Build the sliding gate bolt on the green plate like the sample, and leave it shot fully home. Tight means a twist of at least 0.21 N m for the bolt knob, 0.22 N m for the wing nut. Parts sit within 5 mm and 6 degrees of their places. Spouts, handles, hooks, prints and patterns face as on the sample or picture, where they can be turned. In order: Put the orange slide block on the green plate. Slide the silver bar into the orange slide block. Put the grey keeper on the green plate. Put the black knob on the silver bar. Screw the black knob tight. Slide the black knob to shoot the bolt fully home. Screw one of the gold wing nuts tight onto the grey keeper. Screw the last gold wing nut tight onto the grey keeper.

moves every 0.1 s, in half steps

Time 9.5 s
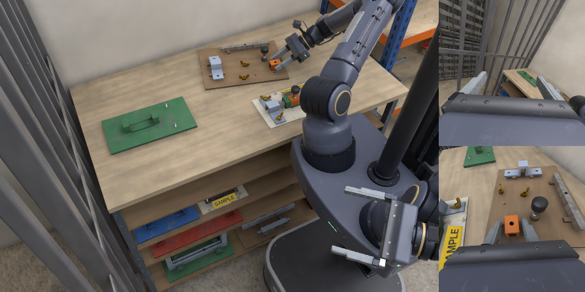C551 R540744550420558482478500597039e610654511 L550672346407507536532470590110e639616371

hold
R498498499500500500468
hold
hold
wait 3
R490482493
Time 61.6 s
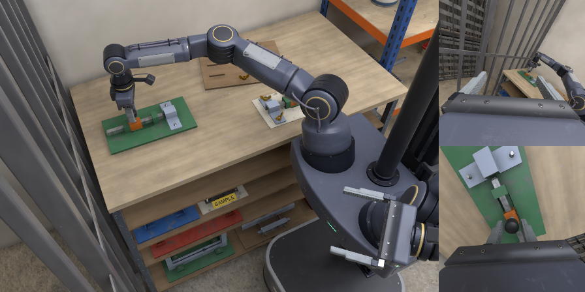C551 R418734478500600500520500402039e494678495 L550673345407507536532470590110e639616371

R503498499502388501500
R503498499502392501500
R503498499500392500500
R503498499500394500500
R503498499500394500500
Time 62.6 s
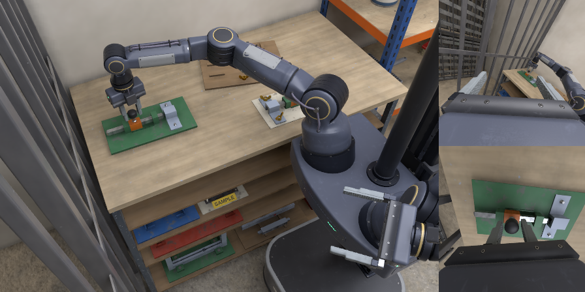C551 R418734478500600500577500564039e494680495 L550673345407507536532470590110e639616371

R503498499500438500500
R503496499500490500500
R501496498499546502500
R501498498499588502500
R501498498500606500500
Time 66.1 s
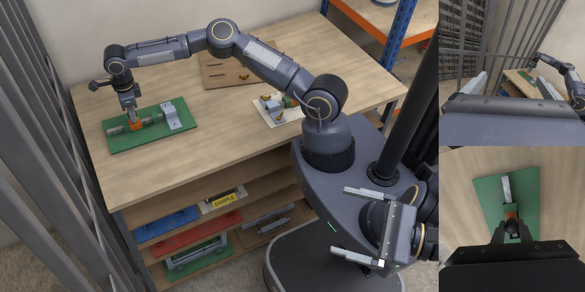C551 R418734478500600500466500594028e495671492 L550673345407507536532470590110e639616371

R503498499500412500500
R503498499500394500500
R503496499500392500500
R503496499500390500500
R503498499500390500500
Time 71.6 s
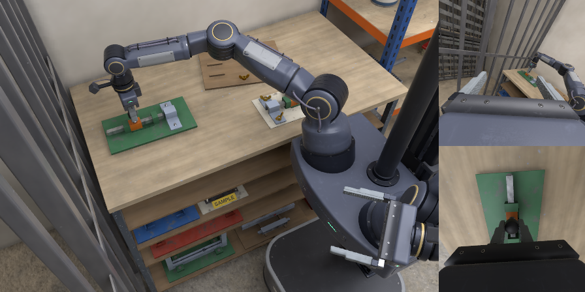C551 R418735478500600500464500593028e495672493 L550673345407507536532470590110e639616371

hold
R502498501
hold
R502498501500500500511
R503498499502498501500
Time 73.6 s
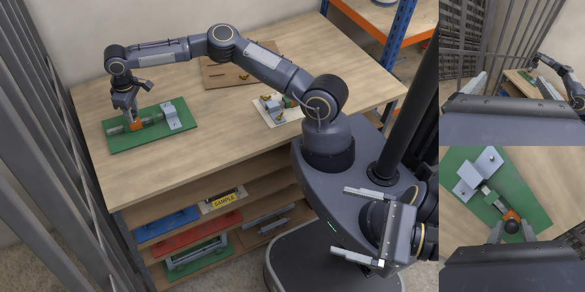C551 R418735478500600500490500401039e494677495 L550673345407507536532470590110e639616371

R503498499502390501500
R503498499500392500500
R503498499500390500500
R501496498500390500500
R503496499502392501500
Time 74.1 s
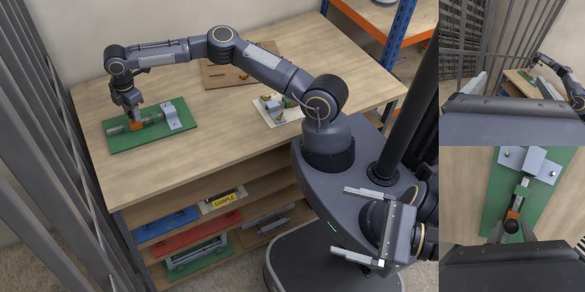C551 R418735478500600500581500441039e494678495 L550673345407507536532470590110e639616371

R503498499502390501500
R503498499500392500500
R501498498500390500500
R503498499499392502500
R503496499499390502500
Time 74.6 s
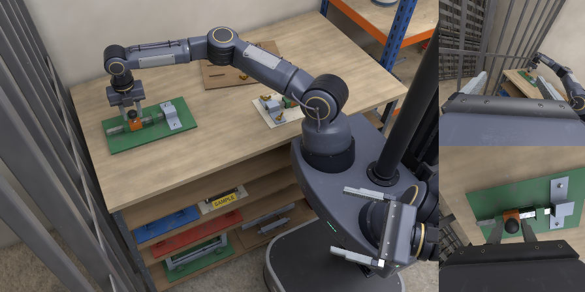C551 R418735478500600499592500538039e494679495 L550673345407507536532470590110e639616371

R503496499502392501500
R501498498502398501461
R503498499500438500500
R503498499500490500500
R503496499500548500500
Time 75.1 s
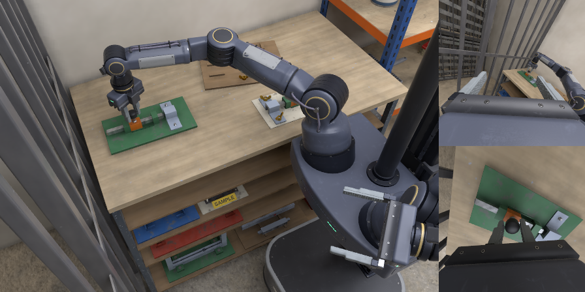C551 R418735478500600500562500578029e494680495 L550673345407507536532470590110e639616371

R503496499500590500500
R502496501500606500500
R503496499500608500500
R503496499500608500500
R503496499500610500500
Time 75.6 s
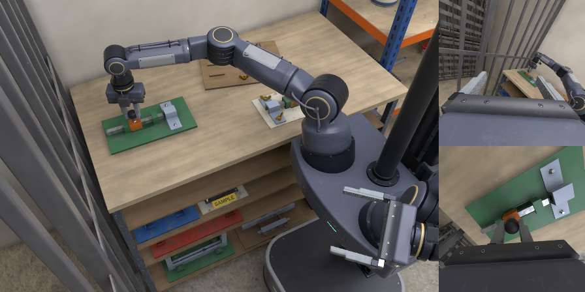C551 R418735478500600500600500491028e494679495 L550673345407507536532470590110e639616371

R503498499500608500500
R503498499500610500500
R503498499500610500500
R503498499500608500500
R503498499498610499500
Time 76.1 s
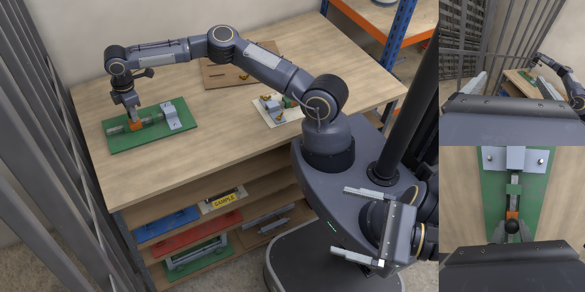C551 R418735478500600500542500409028e494678495 L550673345407507536532470590110e639616371

R504498498498610499500
R504498498500608500500
R503498499500610500500
R503498499498610499500
R503498499497608501500
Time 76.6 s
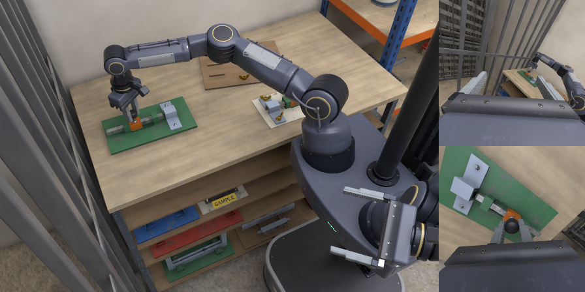C551 R418735478500600500444500417028e494677494 L550673345407507536532470590110e639616371

R504498498500610500500
R504498498500608500500
R503498499499610502500
R501498498497610501500
R501498498499608502500
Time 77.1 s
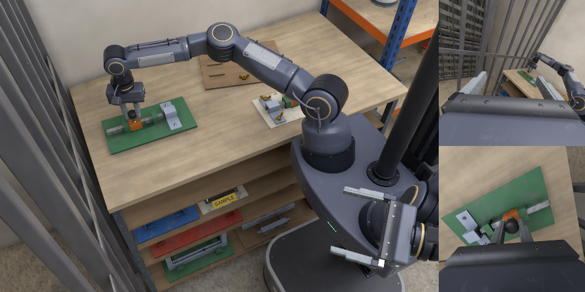C551 R418735478501600500400501506028e494675494 L550673345407507536532470590110e639616371

R501498498499608502500
R501498498499608502500
R502498497499610502500
R501498498500600500500
R504498501501590498500
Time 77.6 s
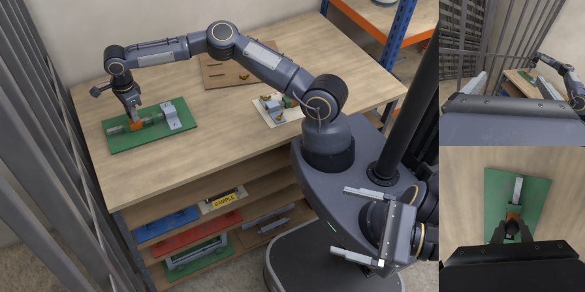C551 R417735478500600500446500584029e495673493 L550673345407507536532470590110e639616371

R505498503500572500500e502480494
R505498503498540499500
hold
hold
R520498506502504501500e514458500
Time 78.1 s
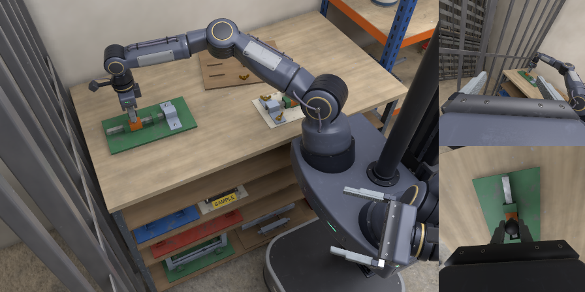C551 R418735478500600499468501595028e495671492 L550673345407507536532470590110e639616371

R535498512e527434503
R545498516501504498500e530444509
R542498516e528458509
R533498512e520472506
R522498507
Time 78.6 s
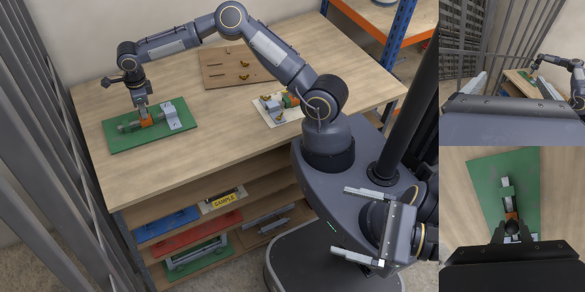C551 R427735482500600499469500595028e502658495 L550673345407507536532470590110e639616371

R512498503
hold
hold
R507498500501502498518
hold
hold
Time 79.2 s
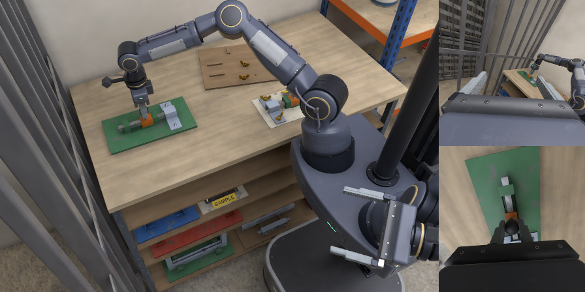C551 R427735482499600499469500595028e502657495 L550673345407507536532470590110e639616371

hold
hold
R500498500
R500496500
R503478499
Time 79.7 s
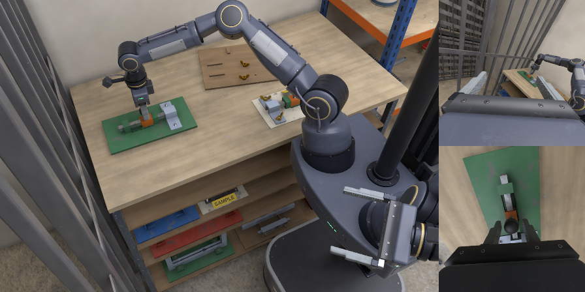C551 R427735482500600500470500595046e502657495 L550673345407507536532470590110e639616371

R504458498
R506446499500496500500e510494509
R513446506500488500484e515502524
R538466526500464500500e536500546
R562486540500438500500e558488556
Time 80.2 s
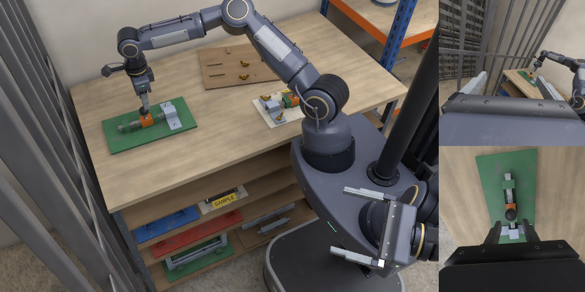C551 R431724484500600500457500590044e507656500 L550673345407507536532470590110e639616371

R575498546500426500500e568480553
R577502547500424500500
R575504546500424500500
R577506547500422500500
R578506548500420500500
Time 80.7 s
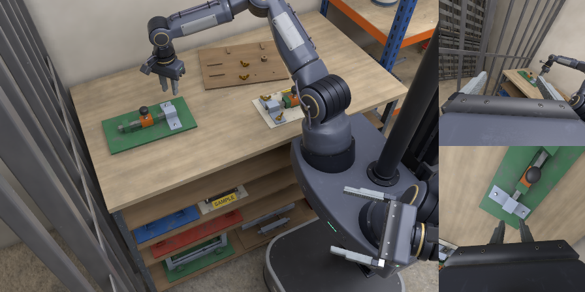C551 R451725497500600500408500540030e527650512 L550673345407507536532470590110e639616371

R578506548500420500500
R577508547500422500500
R574510548500422500500
R576510549501420498500e572490515
R575510546501422498500e570492511
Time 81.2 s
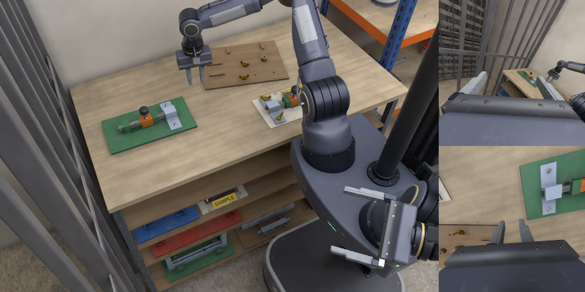C551 R472728511499600500406499467030e547647519 L550673346407507536532470590110e639616371

R577512547500422500500
R577514547500422500500
R577514547501422498500
R575516546501422498500
R574520548500422500500e575532517
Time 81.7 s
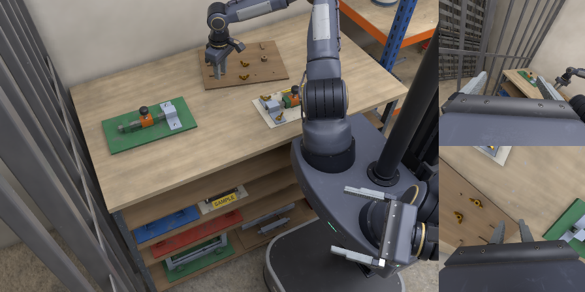C551 R493731524500600500453500412030e568650523 L550672346407507536532470590110e639616371

R574522548500422500500e576538515
R573528545501424498500e571538509
R569532541503430499500
R548534530502450501500
R528532516500470500500
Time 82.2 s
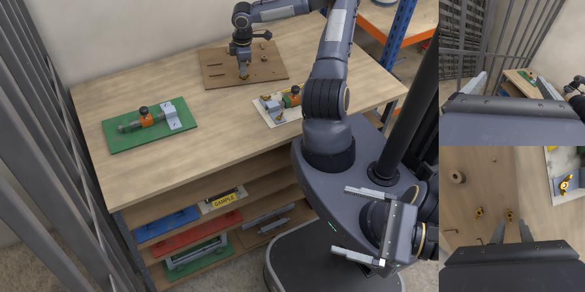C551 R511740535499600500515500401030e586660525 L550672346407507536532470590110e639616371

R513520506501484498500
hold
R501498498500500500500
hold
hold
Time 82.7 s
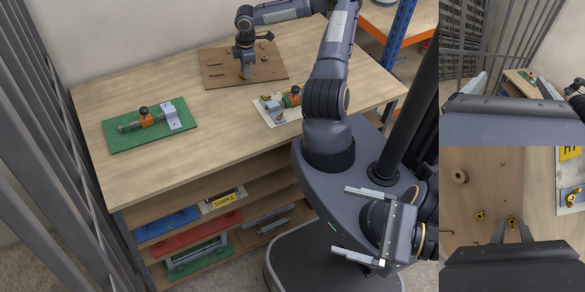C551 R513742537499600500522500402030e587661526 L550672346407507536532470590110e639616371

hold
hold
R497498498
R497500498
hold
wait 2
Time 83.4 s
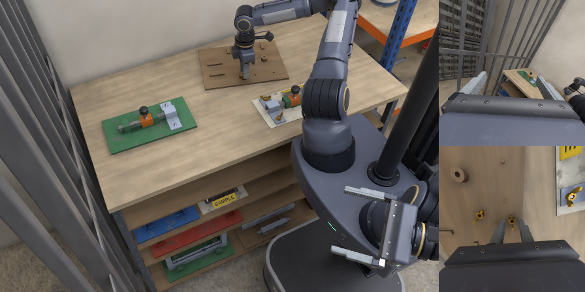C551 R512743537500600500522500402030e586661526 L550672346407507536532470590110e639616371

R499508497
R499520497501502498500
R499522497
R499518497
R499510497
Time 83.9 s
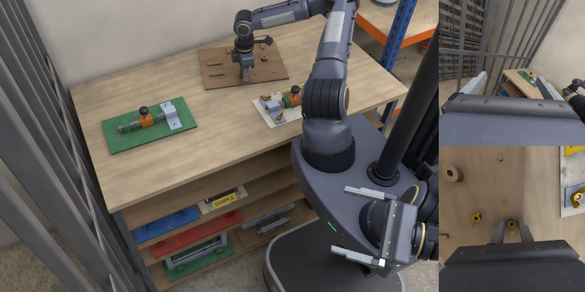C551 R512747536500600500521500402030e585663527 L550672346407507536532470590110e639616371

hold
hold
R500498500500500500470
hold
hold
hold
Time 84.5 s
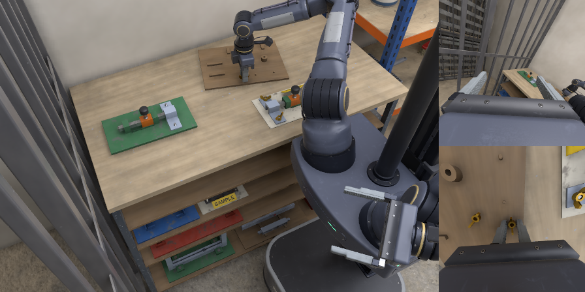C551 R512748536500600500521500402016e585663527 L550672346407507536532470590110e639616371

hold
hold
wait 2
R498480496
R488462492500496500500
R463454480500490500500e474488502
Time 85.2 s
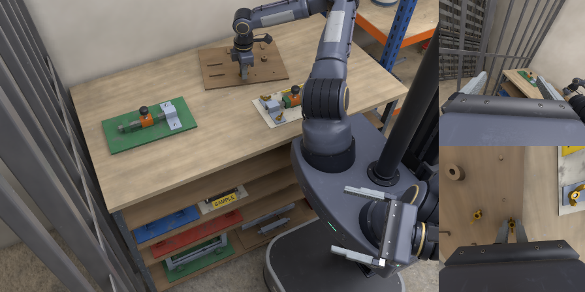C551 R511744536500600500522500402015e585661526 L550672346407507536532470590110e639616371

R434458465500484500500e448494509
R420468458500482500500e430496511
R414476456500480500500e423502511
R413482453500480500500e417508509
R412488452502480501500
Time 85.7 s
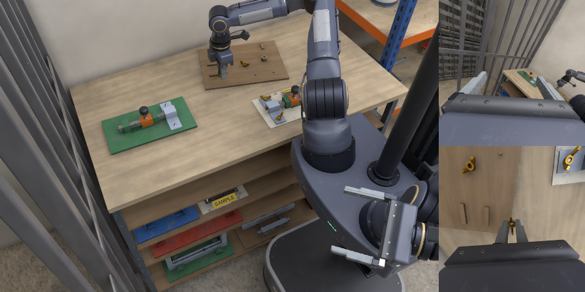C551 R490736525501600500539500408015e566661529 L550672346407507536532471590110e639616371

R412492455502478501500
R412494455499478502500
R412498455499480502500
R414500456502480501500
R412502455502478501500
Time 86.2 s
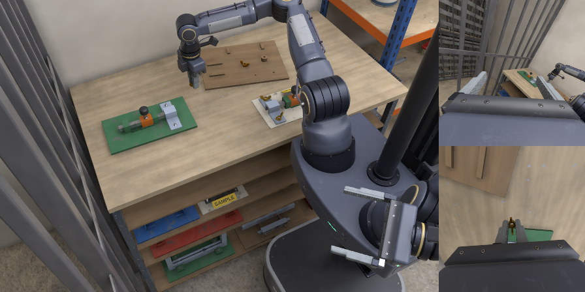C551 R465735513500600500556500417015e541666527 L550672346407507536532470590110e639616371

R415506455500480500500e412534477
R415512455500480500500e411540471
R421518459501480503500
R444522469501486503500
R465524481502492501500
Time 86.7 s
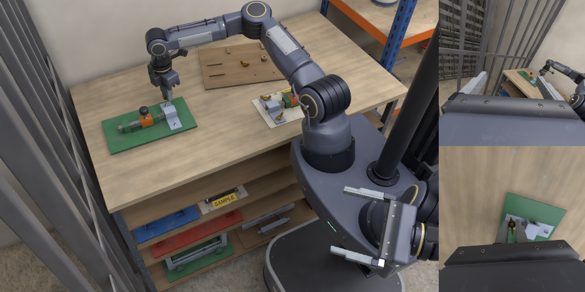C551 R443739502500600500570500429015e519675520 L550673345407507536532470590110e639616371

R486514493
hold
R503498499499500502500
hold
hold
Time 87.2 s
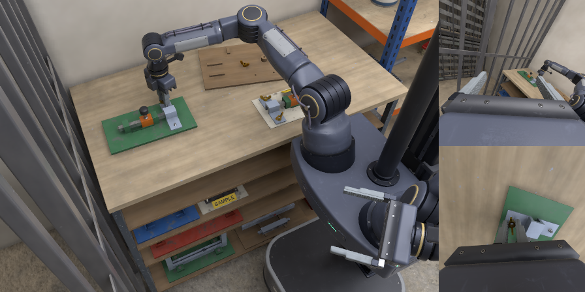C551 R441742502500600500571500430015e517677519 L550673345407507536532470590110e639616371

R506504499
R507510500
R504512501
R503510499498508499500
R503506499498546499500
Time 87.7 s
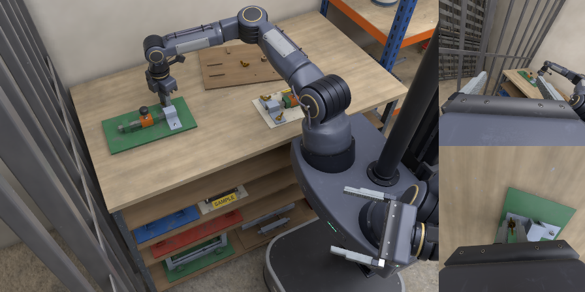C551 R441744502500600500570500428015e518678519 L550673345407507536532470590110e639616371

R503500499500588500500
R503500499500608500500
R503500499498610499500
R503500499498610499500
R503500499498610499500
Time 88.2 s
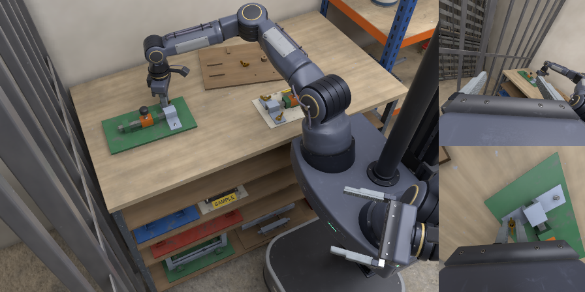C551 R441744502500600500483500402015e517675519 L550673345407507536532470590110e639616371

R503500499498608499500
R503500499498602499500
R503500499500564500500
R503500499500524500500
hold
